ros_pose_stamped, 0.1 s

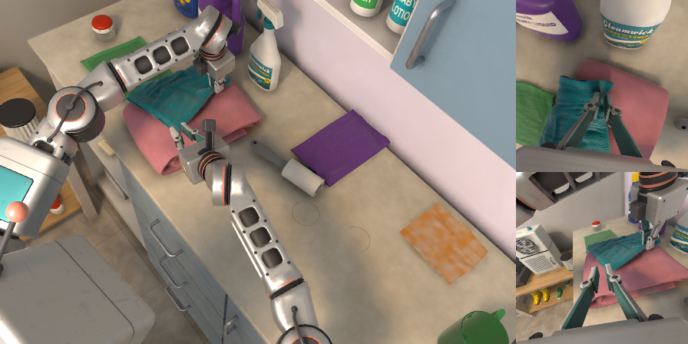R 645 322 143, 20 88 -43, 98 -22 0, 15. L 844 428 79, 21 16 -96, 0 -99 -17, 10. Camera 275 -238 1050, 41 34 -85, 73 -68 8
right_pose: {position: {x: 0.6449, y: 0.3221, z: 0.1429}, orientation: {x: -0.661, y: -0.529, z: -0.416, w: 0.332}}
right_gripper: {position: 0.0149}
left_pose: {position: {x: 0.8435, y: 0.4276, z: 0.0791}, orientation: {x: -0.991, y: 0.010, z: -0.105, w: 0.083}}
left_gripper: {position: 0.0104}

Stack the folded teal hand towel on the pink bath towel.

right_pose: {position: {x: 0.6449, y: 0.3221, z: 0.1430}, orientation: {x: -0.661, y: -0.529, z: -0.416, w: 0.332}}
left_pose: {position: {x: 0.8436, y: 0.4267, z: 0.0792}, orientation: {x: -0.991, y: 0.010, z: -0.105, w: 0.082}}
left_gripper: {position: 0.0065}
